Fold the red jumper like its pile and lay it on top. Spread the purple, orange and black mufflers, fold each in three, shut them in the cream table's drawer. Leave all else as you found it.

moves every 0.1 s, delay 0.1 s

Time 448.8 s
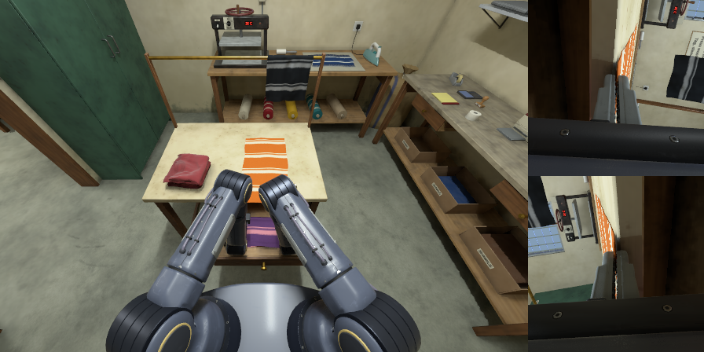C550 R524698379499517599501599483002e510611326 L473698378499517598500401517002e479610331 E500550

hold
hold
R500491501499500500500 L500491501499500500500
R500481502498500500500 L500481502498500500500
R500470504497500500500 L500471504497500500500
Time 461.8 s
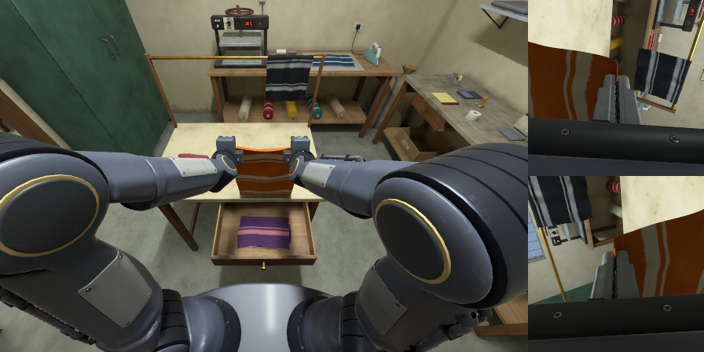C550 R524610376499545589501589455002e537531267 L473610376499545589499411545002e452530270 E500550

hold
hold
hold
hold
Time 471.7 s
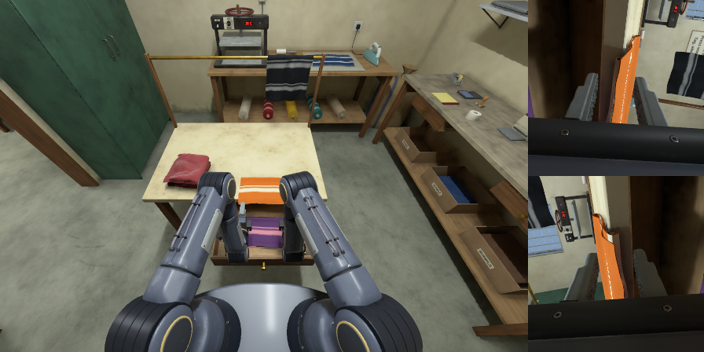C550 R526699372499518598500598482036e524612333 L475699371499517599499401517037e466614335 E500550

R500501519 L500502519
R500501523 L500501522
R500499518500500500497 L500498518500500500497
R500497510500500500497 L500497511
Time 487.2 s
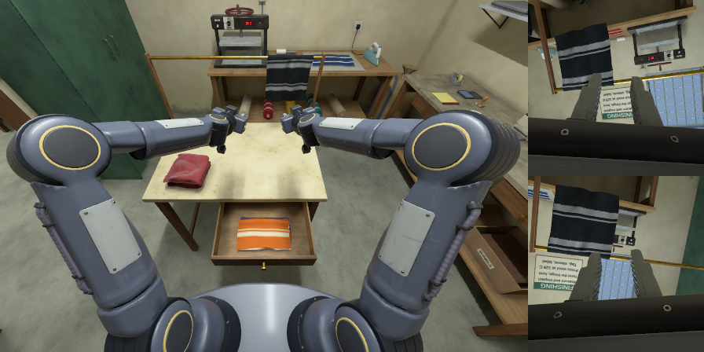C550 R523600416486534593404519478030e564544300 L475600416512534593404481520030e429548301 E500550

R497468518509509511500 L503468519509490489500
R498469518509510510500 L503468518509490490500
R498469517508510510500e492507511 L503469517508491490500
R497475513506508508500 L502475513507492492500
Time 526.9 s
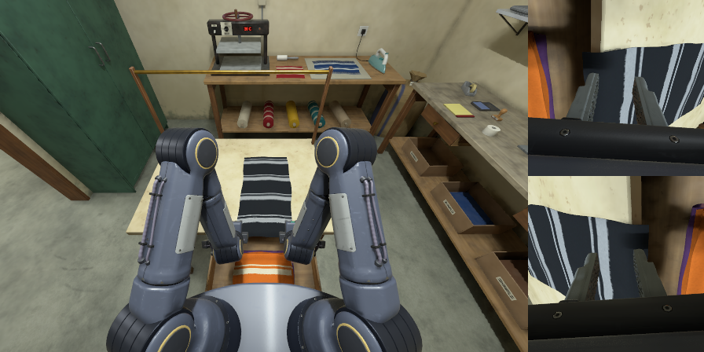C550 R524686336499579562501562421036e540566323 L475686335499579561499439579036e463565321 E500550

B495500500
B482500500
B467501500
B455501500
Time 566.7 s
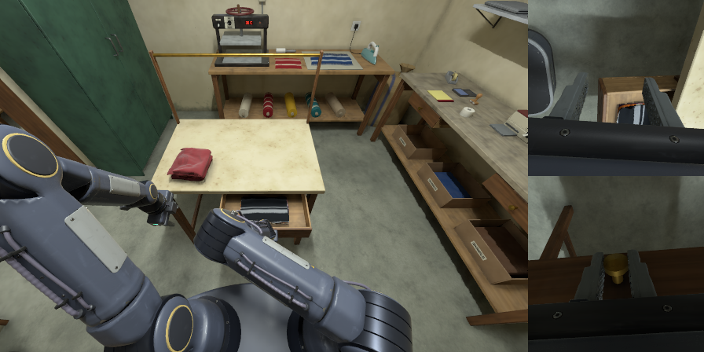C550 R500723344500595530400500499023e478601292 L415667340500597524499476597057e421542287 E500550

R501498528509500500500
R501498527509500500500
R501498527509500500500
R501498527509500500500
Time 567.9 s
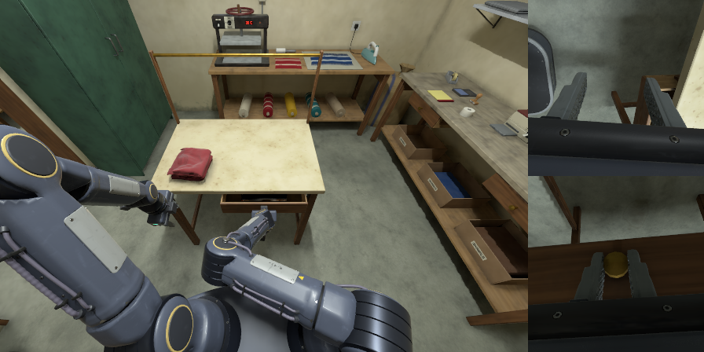C550 R500723379499578563400500498023e476627289 L415667340500597524499476597060e421542287 E500550

R501497525508500500500e508506513
R501498520507500500500e507505511
R501498513504500500500e505503508
R502498506e503501505
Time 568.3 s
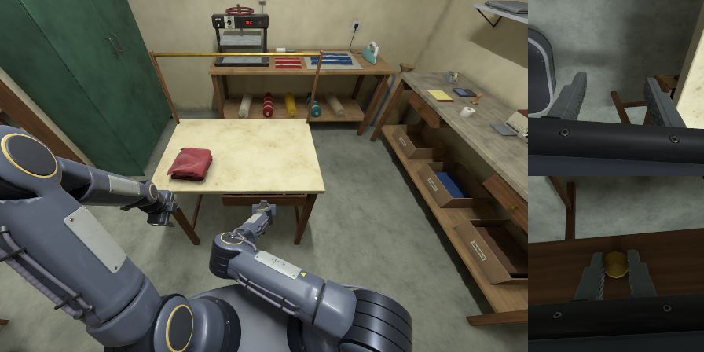C550 R500723389499572570400500498023e479629293 L415667340500597524499476597060e421542286 E500550

Re501501501
R502498500501500500500
hold
hold
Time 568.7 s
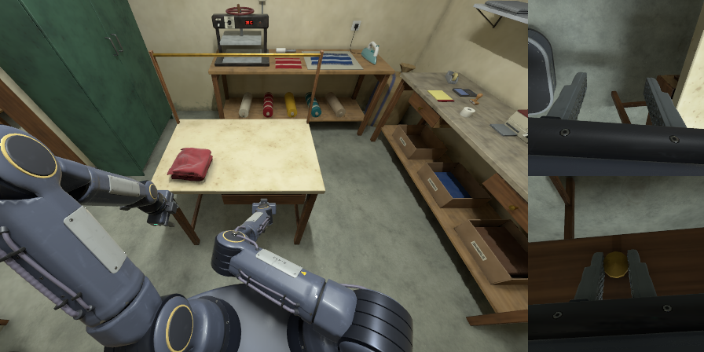C550 R500723390499571570400500498023e480629293 L415667340500597524499476597060e421542286 E500550

R501498502
R501498505
R501498507
R501498506
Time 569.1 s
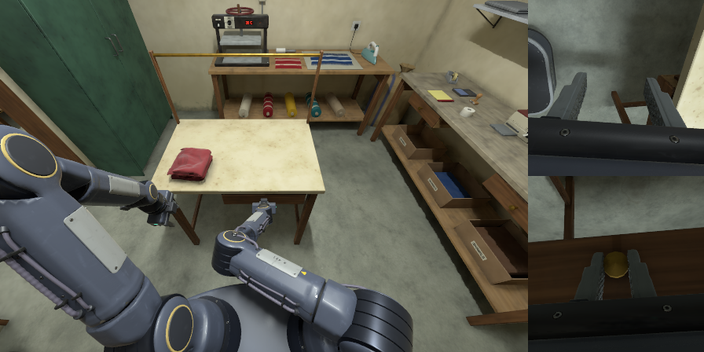C550 R499723391499571570400500498023e480629294 L415667340500597524499476597060e421542287 E500550

R501498505
R501498503
R501498503
hold
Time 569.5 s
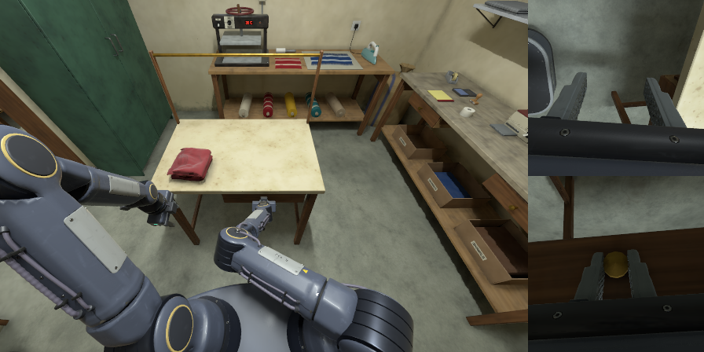C550 R499723393499571570400500498023e481629297 L415667340500597524499476597060e421542287 E500550

R501498504
hold
hold
R501498502501500500510 L501499499500500500510
R501498501501500500524e500500500 L501499499500500500520
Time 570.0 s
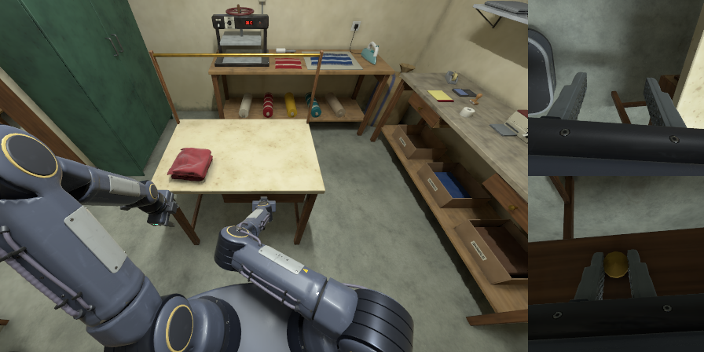C550 R499723393499571570400500498023e481628297 L415667340500597524499476597060e421542287 E500550

Re500499500
R501498500
hold
hold
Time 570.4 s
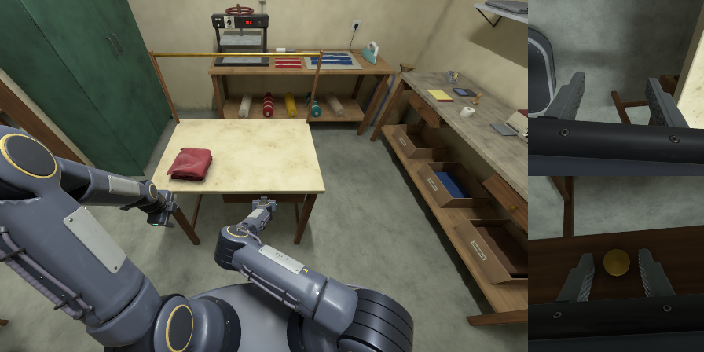C550 R500722393499571571400500498047e481628297 L415666340500597524499476597078e421542286 E500550

hold
R501499498500500500505 L501499499500500500510
R501495491
R501491483500500500514 L500499499500500500509
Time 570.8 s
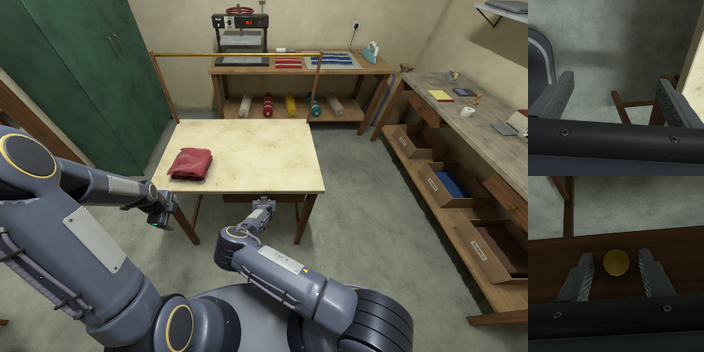C550 R500722393499571571400500498047e480628295 L415666340500597524499476597090e420542286 E500550

R501485475
R503482471500500500523 L501499499501500500510
R506480471
R510480474499500500509e491480485
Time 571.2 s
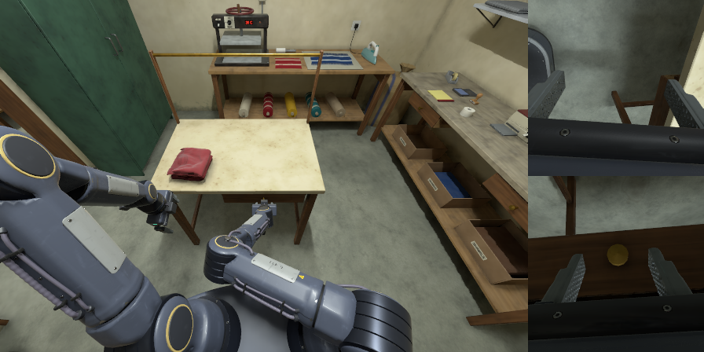C550 R500715382499571571400500498070e474624285 L415667340500597525499475597109e420542286 E500550

R516479475498500500500
R522479476498500500508
R526479478498501500500e498479498
R528478480498501500508e501478503
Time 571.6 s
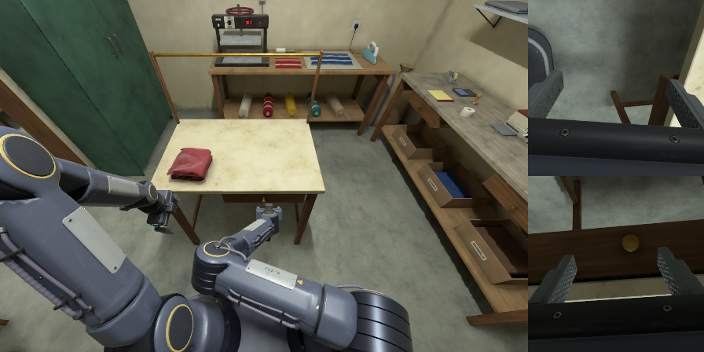C550 R508707372499572569400501498087e472615281 L415667340500597525499475597109e420542286 E500550

R528479481498500500500e503481506
R528480483498500500500
R528480484497500500500
R528480484497500500505
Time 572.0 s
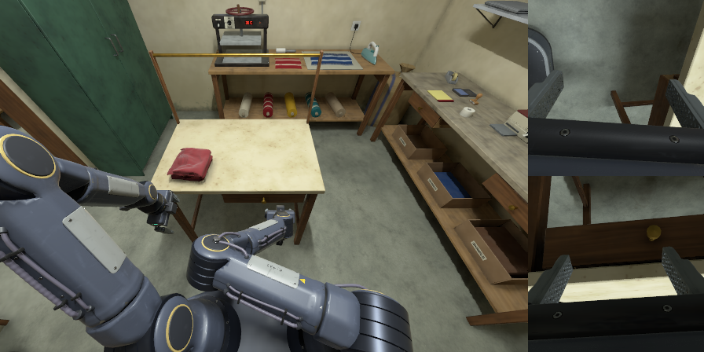C550 R519698365499574567400500499095e473607284 L415667340500597525499475597109e420542286 E500550

R529480485497500500500
R528481486497500500503
R530481487497500500500
R530481487497500500500
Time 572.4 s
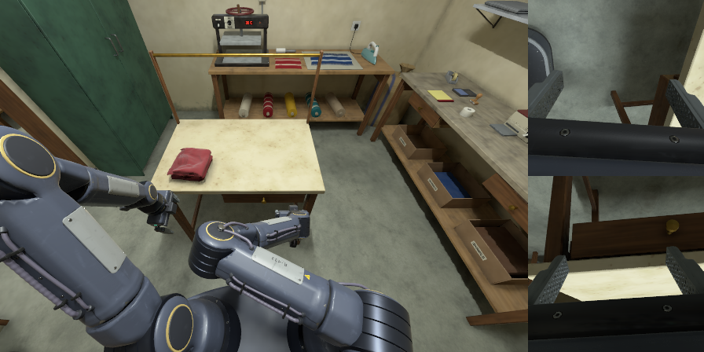C550 R531690359499578563400500498103e476600289 L415667340500597525499475597109e420542286 E500550

R532481488497500500500
R532481489497500500505
R533482490
R533483491498500500500
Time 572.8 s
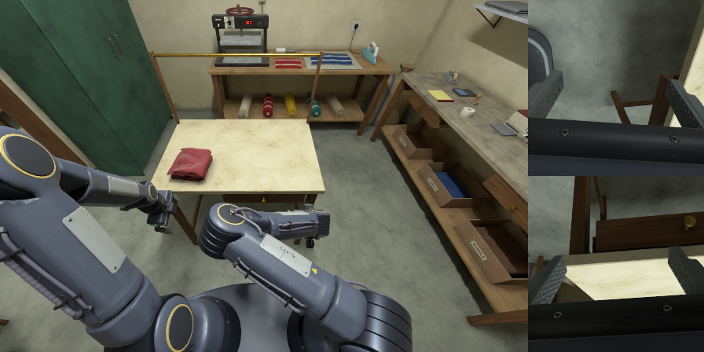C550 R544682354499580560400500498108e482595298 L415667340500597525499475597109e420542286 E500550

R527486494497500500500
R519490496
R511495498
hold
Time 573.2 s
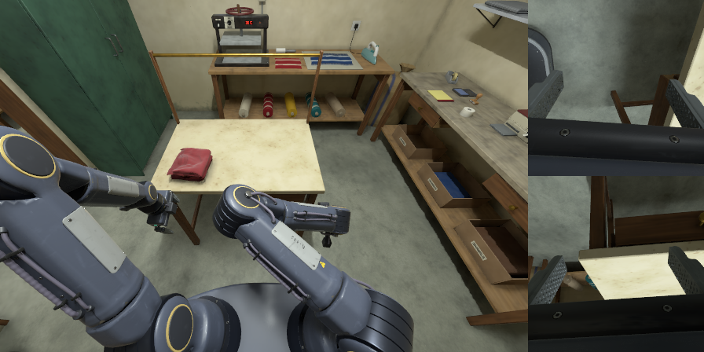C550 R554677352499582557400500498108e488591304 L415667340500597525499475597109e420542286 E500550

hold
R500499499
hold
hold
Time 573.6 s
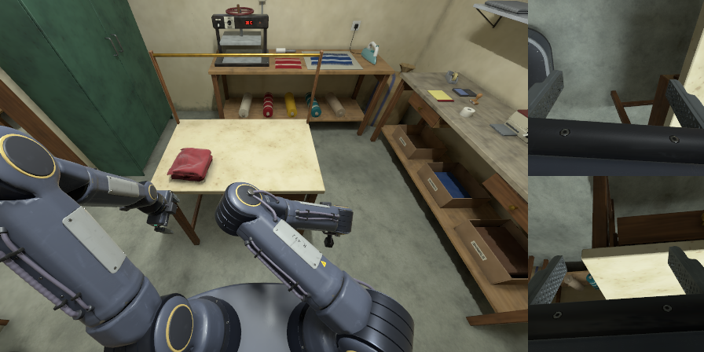C550 R555677352499582557400500498108e488591304 L415667340500597525499475597109e420542286 E500550

hold
hold
hold
hold
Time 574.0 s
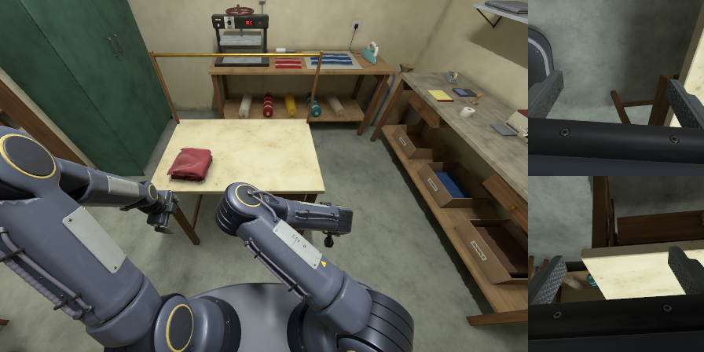C550 R555676352499582557400500498108e488591304 L415667340500597525499475597109e420542286 E500550

hold
hold
hold
hold
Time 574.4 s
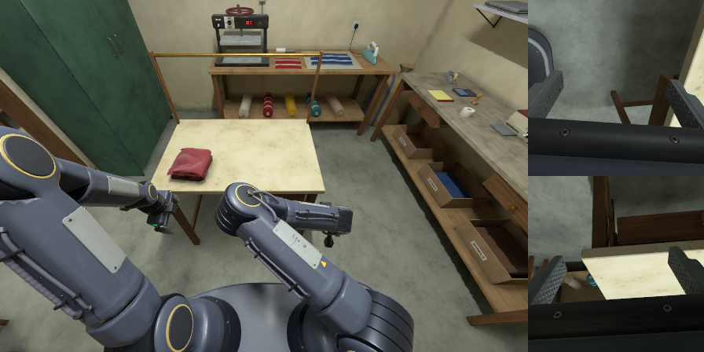C550 R555677352499582557400500498108e488591304 L415667340500597525499475597109e420542286 E500550

done
